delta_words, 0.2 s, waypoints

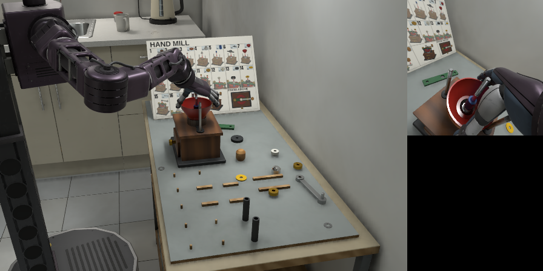R -24 480 1128, -12 95 29, 93 1 36, 81, tips 12 -18 99, 17 97 100, 3 97 101, -11 98 98, -24 95 81. Base. Camera 656, 0 46 89, 100 0 0

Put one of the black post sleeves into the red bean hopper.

R up 30t500499499i500501500m500500500r500500500l500500500 B500499500
